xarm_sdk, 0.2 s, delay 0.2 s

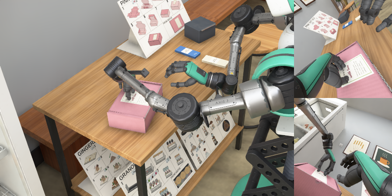R 490 38 153, 88 19 -43, 43 8 90, 31, tips 15 24 124, 21 70 125, 4 70 125, -13 70 122, -27 72 109. L 639 104 90, 2 0 -100, -25 97 -1, 28, tips 15 -26 124, 21 -70 126, 4 -68 125, -12 -68 121, -28 -70 109. Base. Camera -16 1165 1040, 38 -69 -62, -90 -44 -6
right.set_servo_cartesian([490.2, 38.5, 153.2, 115.7, -0.4, 102.0])
right.set_gripper_position(270)
right.move_thumb(15.2, 24.2, 124.0)
right.move_index(21.2, 69.6, 125.3)
right.move_middle(3.6, 69.8, 125.1)
right.move_ring(-12.7, 70.3, 121.9)
right.move_little(-27.1, 72.1, 109.1)
left.set_servo_cartesian([639.2, 104.3, 89.6, -179.6, 0.9, -165.5])
left.set_gripper_position(248)
left.move_thumb(15.1, -26.1, 124.5)
left.move_index(21.0, -70.4, 125.7)
left.move_middle(4.0, -67.9, 125.4)
left.move_ring(-12.2, -68.2, 121.3)
left.move_little(-28.0, -70.2, 109.4)
base.move(0.0, 0.0, 0.0)

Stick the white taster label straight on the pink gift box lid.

right.set_servo_cartesian([491.2, 38.9, 152.6, 115.8, -0.3, 102.0])
right.set_gripper_position(274)
right.move_thumb(14.8, 24.5, 124.0)
right.move_index(21.2, 69.3, 124.6)
right.move_middle(3.7, 69.4, 125.1)
right.move_ring(-12.7, 69.8, 121.8)
right.move_little(-27.1, 71.9, 109.1)
left.set_servo_cartesian([627.0, 104.7, 84.2, -179.8, 0.7, -165.5])
left.set_gripper_position(283)
left.move_thumb(14.6, -21.9, 125.3)
left.move_index(21.0, -67.9, 125.7)
left.move_middle(4.0, -69.7, 125.5)
left.move_ring(-12.3, -69.0, 121.4)
left.move_little(-27.9, -70.5, 109.4)
base.move(0.0, -0.2, 0.0)
